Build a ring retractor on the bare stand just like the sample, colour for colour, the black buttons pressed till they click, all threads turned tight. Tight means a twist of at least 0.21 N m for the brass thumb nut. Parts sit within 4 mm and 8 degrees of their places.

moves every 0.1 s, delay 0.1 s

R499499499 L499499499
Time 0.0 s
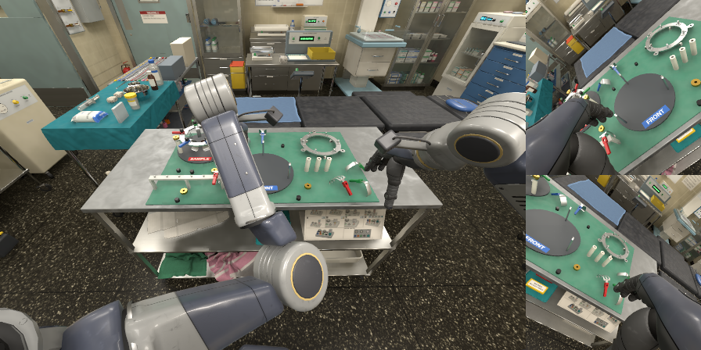C543 R567580335500600500507500600096t515488623i521606624m504606625r487607622l472604602e620568269 L484582362500600500493500400096t515512623i521394624m504394625r487393622l472396602e509579286

B502498500
B508494501
B515488502
B523481503
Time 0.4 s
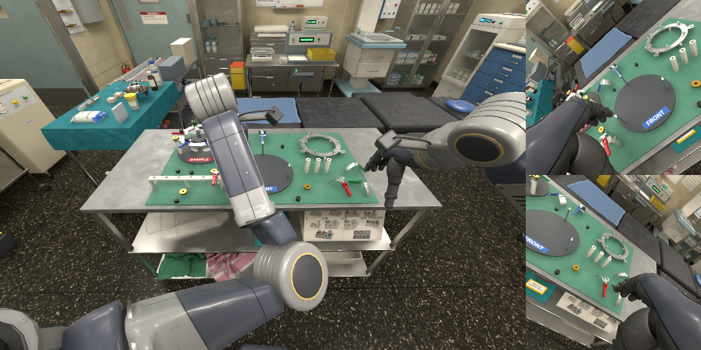C543 R567580336500600500507500600096t515488623i521606624m504606625r487607622l472604602e622568271 L485581363500600500494500400096t515512623i521394624m504394625r487393622l472396602e510579287

B530475504
L502501501 B536470505
B541466505
B545462506
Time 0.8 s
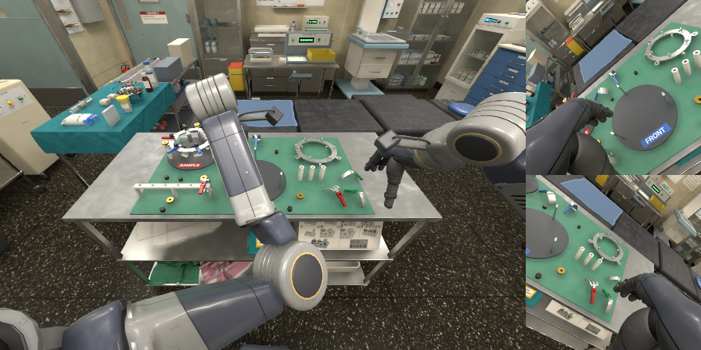C543 R567580336500600500507500600096t515488623i521606624m504606625r487607622l472604602e621568270 L484582363500600500494500400096t515512623i521394624m504394625r487393622l472396602e509579286

B549460507
B551458507
B552457506
B552457507
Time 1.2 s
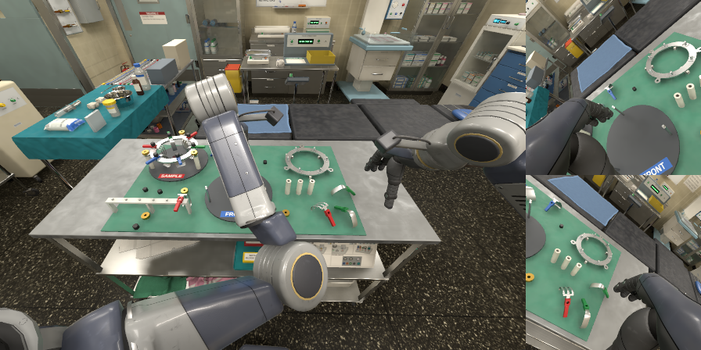C543 R567580336500600500507500600096t515488623i521606624m504606625r487607622l472604602e621568269 L484582362500600500494500400096t515512623i521394624m504394625r487393622l472396602e509579286

B551458507
B549460506
B546463506
B541466506
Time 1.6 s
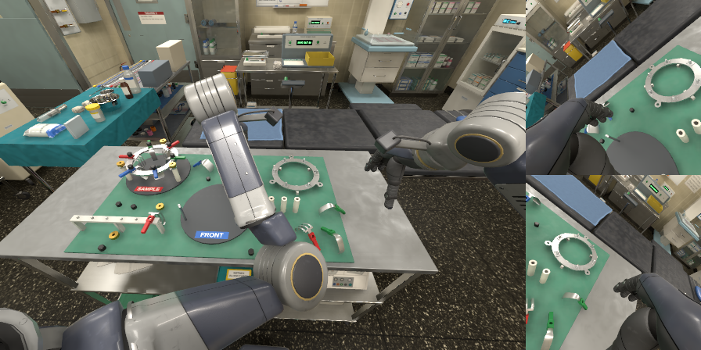C543 R566580335500600500507500600096t515488623i521606624m504606625r487607622l472604602e620568269 L484582362500600499494499400096t515512623i521394624m504394625r487393622l472396602e508579285

B536470505
B530475504
B523481503
B515487502
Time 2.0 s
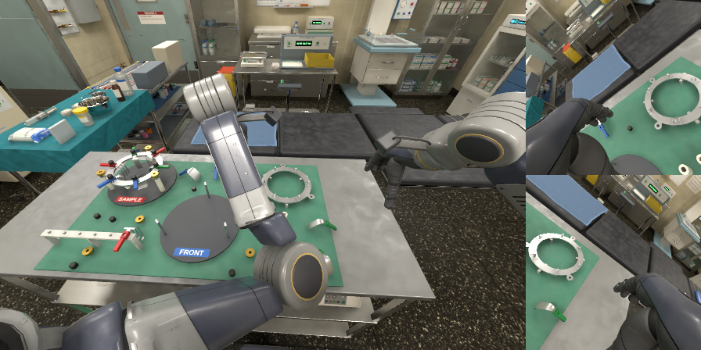C543 R566580335499600500506500600096t515488623i521606624m504606625r487607622l472604602e620568269 L483582362500600499494499400096t515512623i521394624m504394625r487393622l472396602e508579285

B508493501
hold
hold
hold
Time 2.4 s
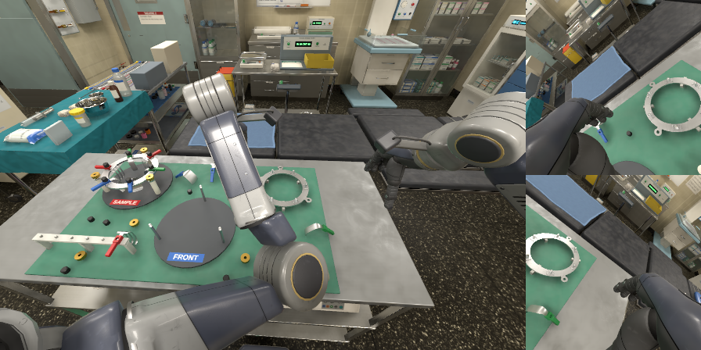C543 R566580335500600500506500600096t515488623i521606624m504606625r487607622l472604602e620568270 L484582362500600500494500400096t515512623i521394624m504394625r487393622l472396602e509579285

hold
hold
hold
hold
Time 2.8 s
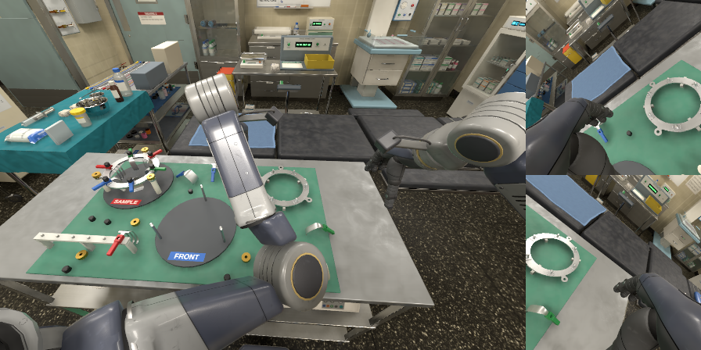C543 R567580336500600500507500600096t515488623i521606624m504606625r487607622l472604602e620568269 L484582362500600499494499400096t515512623i521394624m504394625r487393622l472396602e508579285

hold
hold
R499499499 L500498500
L502495502501499499500
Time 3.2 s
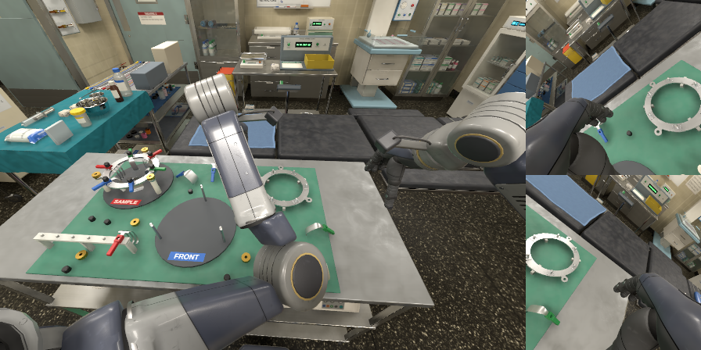C543 R567580335500600500506500600096t515488623i521606624m504606625r487607622l472604602e621568270 L484582362500600500494500400096t515512623i521394624m504394625r487393622l472396602e509579286

L505490504503498498500e497501504
L508486506505498497500e495504506
L511482508506498497500e494503508
L514477510506497496500e494501509
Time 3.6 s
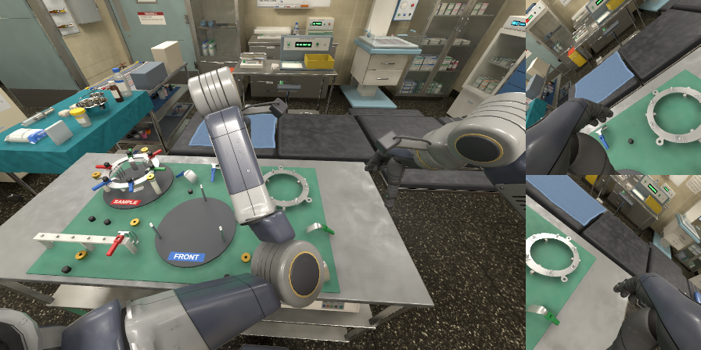C543 R567580336500600500507500600096t515488623i521606624m504606625r487607622l472604602e620568269 L488576366503600506497506400096t515512623i521394624m504394625r487393622l472396602e507580288

L518474510507496495500e492501511
L522473510508496494500e491503511
L525473509508496493500e490503512
L528473508507496493500e488502514
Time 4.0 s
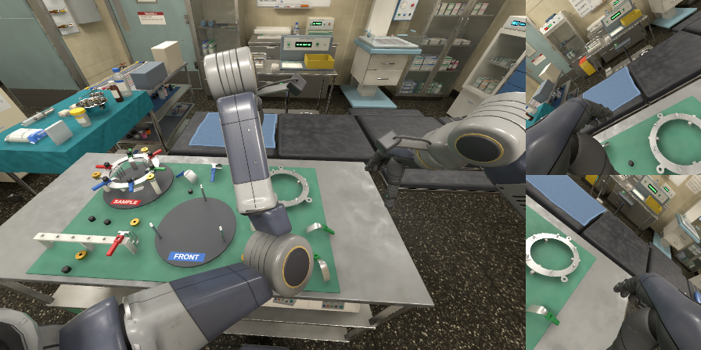C543 R567580336500600500507500600096t515488623i521606624m504606625r487607622l472604602e620568269 L498564371511598517504517401096t515512623i521394624m504394625r487393622l472396602e503580292

L531476507507496493500e486503515
L533480506506496492500e485504515
L535486504504495492500e484503516
L535493503503495493500e483502516
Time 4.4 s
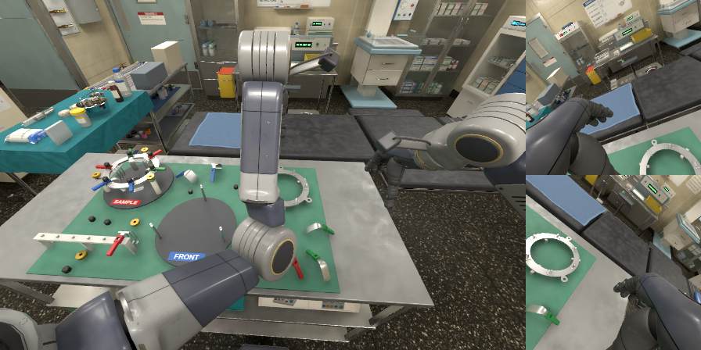C543 R567580335500600500507500600096t515488623i521606624m504606625r487607622l472604602e620568269 L514556374519595526513524404096t515512623i521394624m504394625r487393622l472396602e497581299

L533501503501494493500e482502516
L530509503500493494500e481502516
L526517504498491494500e479501516
L522525505497489495500e479500515
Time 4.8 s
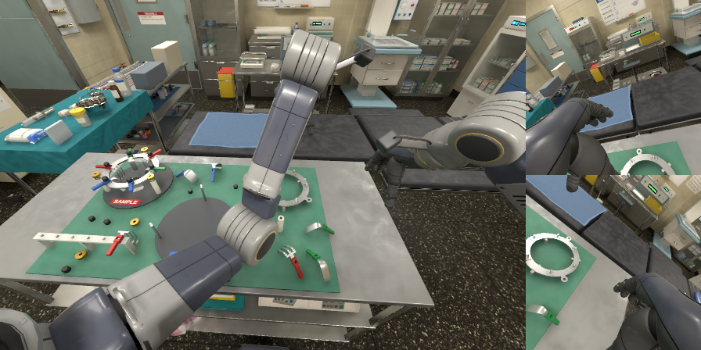C543 R567580335500600500507500600096t515488623i521606624m504606625r487607622l472604602e620568269 L528559376524593528525522406096t515512623i521394624m504394625r487393622l472396602e489582306

L515531507497488495500e479500514
L508536509496486495500e478500513
L500538512496485495500e478497514
L493537514497483495500e477496513
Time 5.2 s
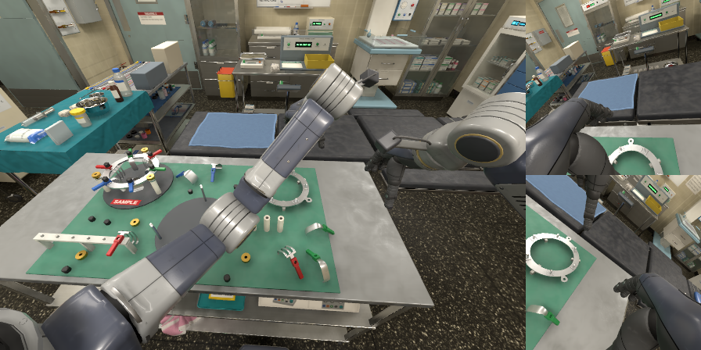C543 R567580335500600500506500600096t515488623i521606624m504606625r487607622l472604602e620568269 L532575381523593528546515412096t515512623i521394624m504394625r487393622l472396602e479582312

L486535516498482494500e478495512
L479534517498481494500e478494511
L474531518499480494500e478491511
L470527518500480494500e479490510
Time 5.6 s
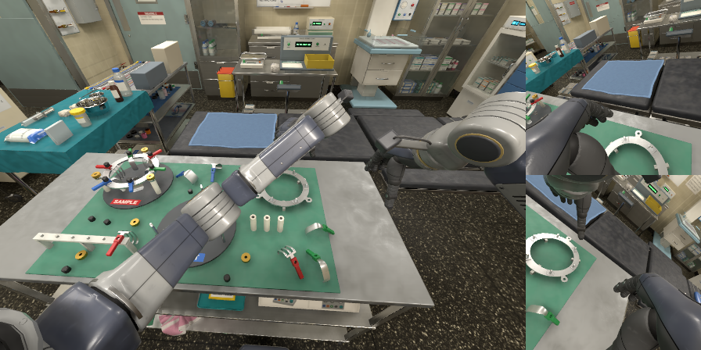C543 R567580335500600500507500600096t515488623i521606624m504606625r487607622l472604602e620568269 L524591389522592532570508429096t515512623i521394624m504394625r487393622l472396602e470579317

L467524517500481495500e481491508
L467522516501482495500e483491507
L468518514502483495500e484492506
L469514511502485496500e487493505
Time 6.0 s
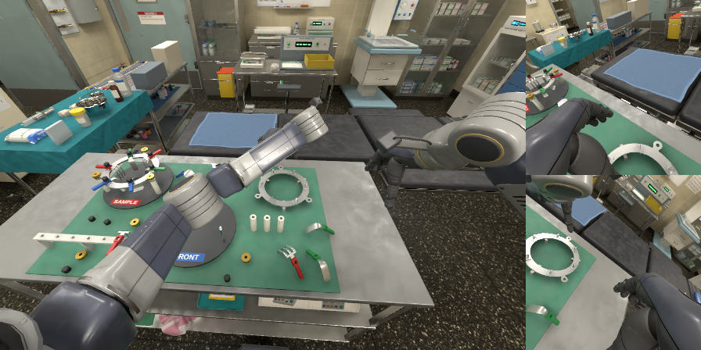C543 R567580335500600500506500600096t515488623i521606624m504606625r487607622l472604602e621568269 L509601397519590540589502454096t515512623i521394624m504394625r487393622l472396602e461575320

L472512509501487497500e490495503
L477509507501489498500e493494502
L482506504501492499500e495497501
L488503502501495499500e497498501
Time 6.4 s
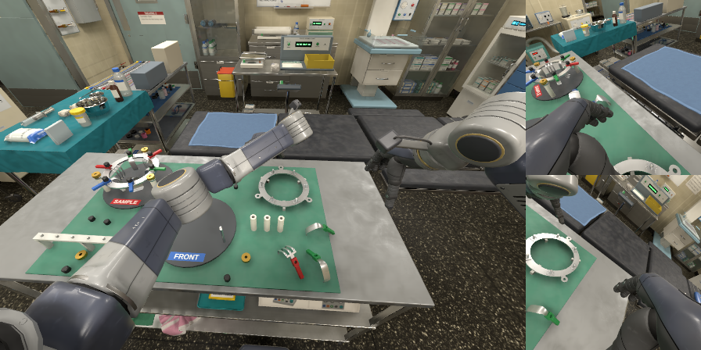C543 R567580335500600500507500600096t515488623i521606624m504606625r487607622l472604602e621568269 L500605401515588544594500467096t515512623i521394624m504394625r487393622l472396602e457574322

hold
hold
L499499499
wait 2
L498499498
hold
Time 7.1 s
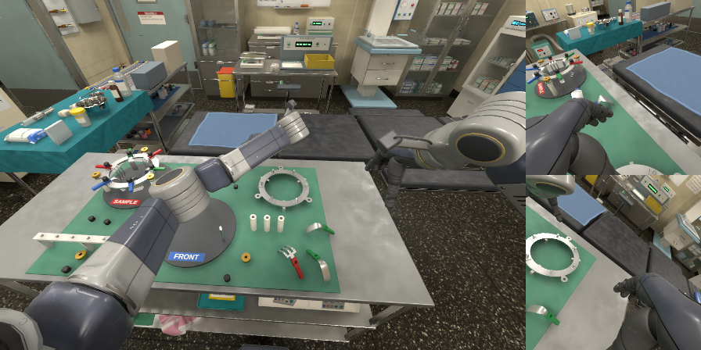C543 R567580335500600500507500600096t515488623i521606624m504606625r487607622l472604602e621568269 L499605401515588544595500468096t515512623i521394624m504394625r487393622l472396602e457574322

L498499498
hold
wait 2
Li499500500m500508500r500502501
Li497500500m500530494r500525500l501510505
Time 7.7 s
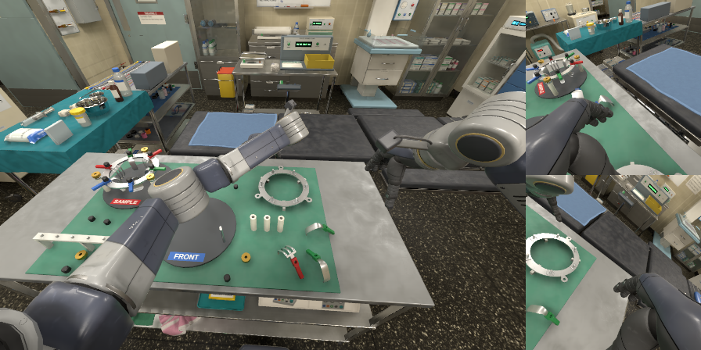C543 R567580335500600500507500600096t515488623i521606624m504606625r487607622l472604602e621568269 L499605401515588544595500468096t515512623i521394624m504396625r488394622l472396602e456574322

Li495500500m501552474r501555484l504540505
Lm502550454r502558458l507562483
Li497500500m502528459r502535447l506550456
Lm501508477r501511464l503522457
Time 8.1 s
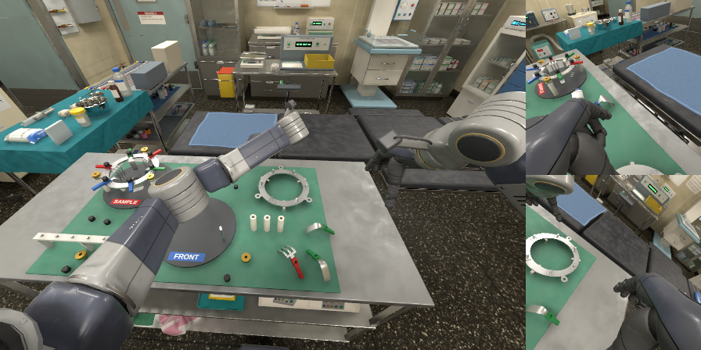C543 R567580335500600500507500600096t515488623i521606624m504606625r487607622l472604602e621568269 L499605401515588544595500468072t515512623i516396624m506455582r489459581l479460585e456574322

Lm500501492r501501486l500501478
Lr500500496l500499494
Lm500500499l501500498
Rr500498500 Lr500500499l501500498
Ri501500500m501500500r500475500l501490505
